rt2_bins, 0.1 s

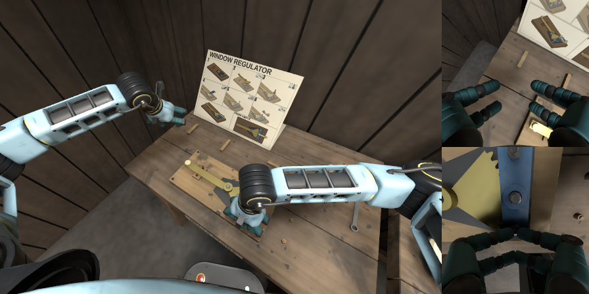R 288 -30 844, 0 0 -100, -41 -91 0, 3, tips 19 -9 109, 19 10 109, -19 4 106, -19 -5 106. L 561 267 945, 49 -4 -87, 6 -99 8, 40, tips 19 28 112, 19 -28 112, -19 -28 112, -19 28 112. Base. Camera 129 14 1369, 62 10 -77, 17 -99 0

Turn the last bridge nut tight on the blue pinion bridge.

0 128 129 128 128 128 120 255 128 128 128 128 128 128 128 128 128 128 128 128 128 128 128 128 128 128 164 128 128 128 128 128 128 128 128 128 128 128 128 128 128 128
